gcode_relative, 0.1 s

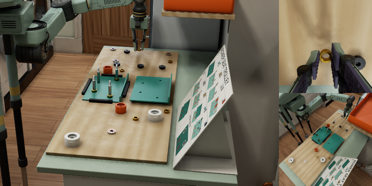R 667 339 62, 1 0 -100, -99 13 -1, 19. Base. Camera 617 -1783 796, 2 91 -42, 100 -2 2

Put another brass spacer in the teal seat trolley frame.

G91 G1 X-10.3 Y-19.2 Z4.7 A0.0 B0.0 C0.0 S9.6
